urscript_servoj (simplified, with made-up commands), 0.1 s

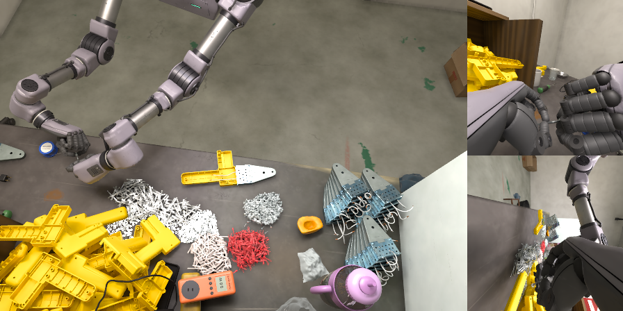R joints 47 2 68 66 -91 -124, 685 -82 129, 63 51 -59, -56 82 12, 0, tips 16 37 108, 21 54 109, 5 44 66, -12 41 59, -27 38 54. L joints 50 -17 54 36 -64 2, 697 -77 111, -15 -72 -68, -95 30 -11, 0, tips 15 -40 108, 21 -51 109, 5 -45 64, -12 -43 57, -28 -40 52. Torso joints 343. Base. Camera 897 546 1132, -40 -15 -91, -42 91 3
right: servoj([0.8203, 0.0277, 1.1822, 1.1517, -1.5957, -2.1676])
right: rq_move(255)
right: set_thumb([0.016, 0.037, 0.108])
right: set_index([0.021, 0.054, 0.109])
right: set_middle([0.005, 0.044, 0.066])
right: set_ring([-0.012, 0.041, 0.059])
right: set_little([-0.027, 0.038, 0.054])
left: servoj([0.8678, -0.2929, 0.9437, 0.6343, -1.1185, 0.0330])
left: rq_move(255)
left: set_thumb([0.015, -0.040, 0.108])
left: set_index([0.021, -0.051, 0.109])
left: set_middle([0.005, -0.045, 0.064])
left: set_ring([-0.012, -0.043, 0.057])
left: set_little([-0.028, -0.040, 0.052])
set_torso([0.343])
set_base([0.000, 0.000, 0.0000])

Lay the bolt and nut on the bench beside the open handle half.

right: servoj([0.8694, -0.0007, 1.1386, 1.0536, -1.6880, -2.3207])
right: set_thumb([0.016, 0.040, 0.107])
right: set_index([0.021, 0.051, 0.108])
right: set_ring([-0.011, 0.041, 0.059])
left: set_thumb([0.016, -0.043, 0.107])
left: set_index([0.021, -0.048, 0.107])
left: set_little([-0.027, -0.040, 0.052])
set_base([0.000, 0.000, -0.0006])
